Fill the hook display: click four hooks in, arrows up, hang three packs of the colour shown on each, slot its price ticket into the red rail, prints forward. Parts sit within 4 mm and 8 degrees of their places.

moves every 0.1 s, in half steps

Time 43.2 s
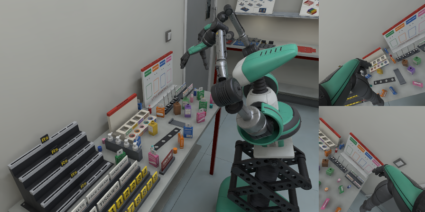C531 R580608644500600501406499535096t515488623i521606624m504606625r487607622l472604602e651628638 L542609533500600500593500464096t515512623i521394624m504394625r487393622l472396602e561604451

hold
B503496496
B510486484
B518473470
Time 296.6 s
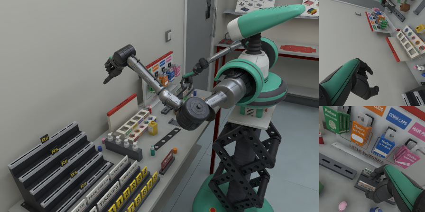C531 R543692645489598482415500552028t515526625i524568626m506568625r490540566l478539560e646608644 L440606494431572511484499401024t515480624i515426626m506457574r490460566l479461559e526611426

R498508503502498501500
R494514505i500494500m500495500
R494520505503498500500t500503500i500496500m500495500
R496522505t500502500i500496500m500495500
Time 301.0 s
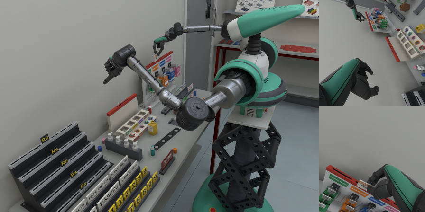C531 R493624640477597506417477550000t515538624i524552626m507553625r490543556l478541551e609589636 L440606494431572510484499401024t515480624i515426626m506457574r490460566l479461559e525612426

R494504505
hold
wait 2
R502500501
hold
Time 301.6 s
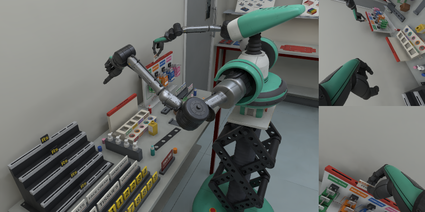C531 R492624641477597507417477550000t515538624i524552626m507553625r490543556l478541551e609589636 L440606494431572511484499401024t515480624i515426626m506457574r490460566l479461559e526612426

hold
hold
R500498500502502501500
R497500500
R494500501500500503500
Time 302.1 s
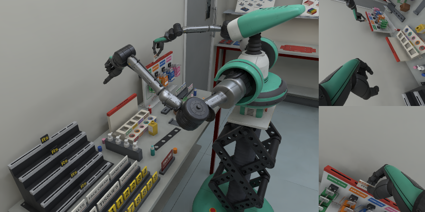C531 R492624641477597507417476551000t515538624i524552626m507553625r490543556l478541551e609589636 L440606494431572511484499401024t515480624i515426626m506457574r490460566l479461559e525612426

R493500502500500503500
R493500502502500504500
R492500501502500504500
R493502502
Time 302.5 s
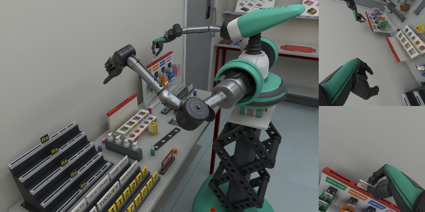C531 R490624641474596508418474550000t515538624i524552626m507553625r490543556l478541551e608589636 L440606494431572511484499401024t515480624i515426626m506457574r490460566l479461559e525612426

R494502501500502503500
R496502502
R497502500
R499504502
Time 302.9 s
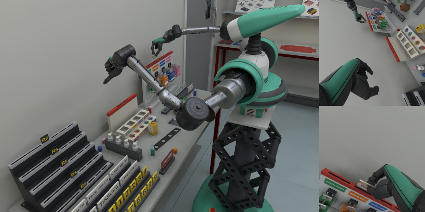C531 R489625642473596508418473551000t515538624i524552626m507553625r490543556l478541551e607590636 L440606494431572511484499401024t515480624i515426626m506457574r490460566l479461559e525612426

R500508500
R502508501
R503506500
hold
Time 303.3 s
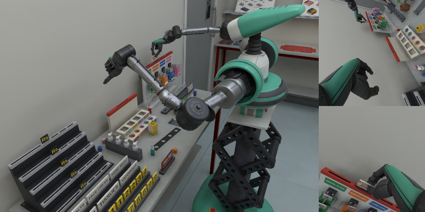C531 R489626642473596508419473551000t515538624i524552626m507553625r490543556l478541551e607590636 L440606494431572511484499401024t515480624i515426626m506457574r490460566l479461559e525612426

R501502498498500496500
R497502500494500491500
R492502504492500484500
R488502506491500483500
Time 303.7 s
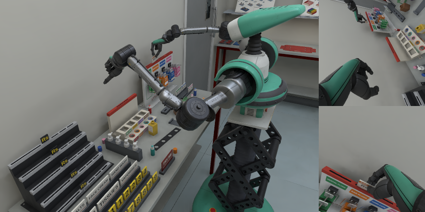C531 R489627642479598505417479552000t515538624i524552626m507553625r490543556l478541551e605590635 L440606494431572511484499401024t515480624i515426626m506457574r490460566l479461559e526612426

R486500505491500483500
R487502500491500486500
R490500497493500490500
R494502498494500495500
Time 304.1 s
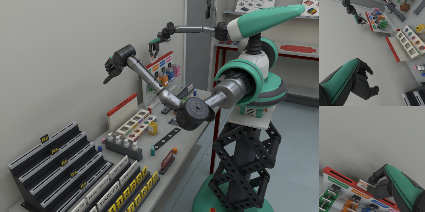C531 R487627642489599499416492553000t515538624i524552626m507553625r490543556l478541551e598590631 L440606494431572511484499401024t515480624i515426626m506457574r490460566l479461559e525612426

R500506503490500503500
R504510508487500508500
R506510509487500508500
R504508508488500509500
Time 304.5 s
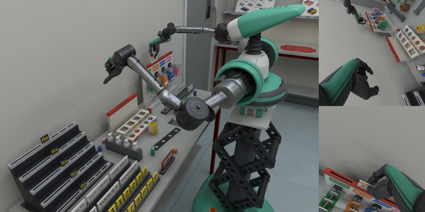C531 R487629643487599491416493553000t515538624i524552626m507553625r490543556l478541551e599592632 L440606494431572511484499401024t515480624i515426626m506457574r490460566l479461559e525612426

R504506505490500507500
R503504502
R502502501
hold
hold
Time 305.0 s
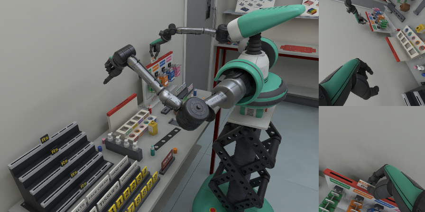C531 R487630643484598486416493554000t515538624i524552626m507553625r490543556l478541551e601594633 L440606494431572511484499401024t515480624i515426626m506457574r490460566l479461559e525612426

Rt501508498i499497499m499496499
Rt500502500i500499500m500499500
Rt500499500i500501500m500501500
Rt500499500i500501500
Rt500498499i500502499m500502499
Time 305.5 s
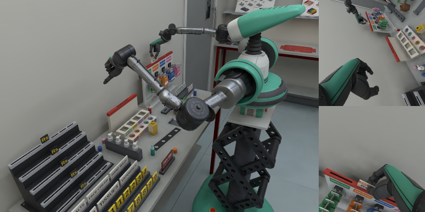C531 R487630644484598486416493554003t515536624i524553626m506554626r490543556l478541551e601594633 L440606494431572511484499401024t515480624i515426626m506457574r490460566l479461559e525612426

Rt500498500i500503500m500503500
Rt500493500i500509500m500508500r500499502l500499501
Rt500488500i500514500m500513500r500497503l501497503
Rt500491500r500499505l501498505
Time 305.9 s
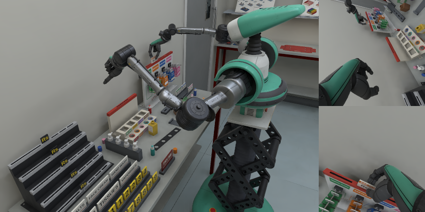C531 R487630644484598486416493554022t515528624i524565625m506565625r490541558l478539553e601594633 L440606494431572511484499401024t515480624i515426626m506457574r490460566l479461559e525612426

Rt500496500r500499503l500499503
Ri500502500r500501505l500500502
Rr500499505l500500502
R500496500
